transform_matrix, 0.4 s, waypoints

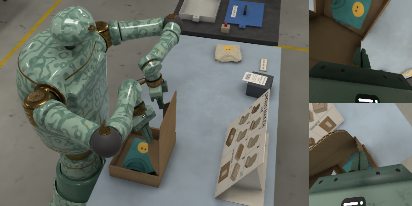R 394 -96 247, 40 -15 -90, -36 -93 0, 2. L 377 103 246, 19 6 -98, -31 95 0, 2. Base. Camera 767 -1092 1366, -25 71 -66, 95 32 -1
right matrix: 0.842 -0.363 0.400 0.394 -0.329 -0.932 -0.153 -0.096 0.428 -0.002 -0.904 0.247; gripper: 0.002
left matrix: -0.931 -0.310 0.194 0.377 -0.303 0.951 0.065 0.103 -0.204 0.002 -0.979 0.246; gripper: 0.002
base: 0.000 0.000 0.000

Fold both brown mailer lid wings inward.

right matrix: 0.782 -0.502 0.370 0.397 -0.455 -0.865 -0.211 -0.089 0.426 -0.003 -0.905 0.247
left matrix: -0.934 -0.301 0.194 0.377 -0.296 0.954 0.057 0.102 -0.202 -0.005 -0.979 0.246; gripper: 0.000
